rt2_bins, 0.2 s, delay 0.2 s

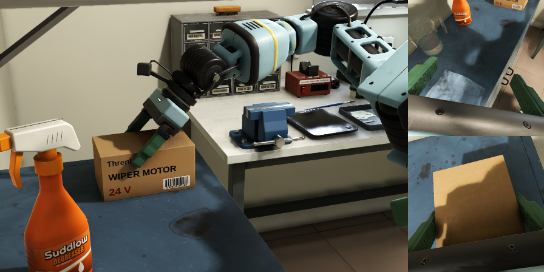R 428 -601 79, 69 -11 -72, -16 -99 0, 105. L 389 37 264, 32 -76 -56, -94 -19 -28, 110. Camera 746 273 480, -44 -81 -38, -88 48 0

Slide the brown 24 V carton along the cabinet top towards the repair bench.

0 128 128 128 128 128 128 25 128 128 128 128 128 128 0
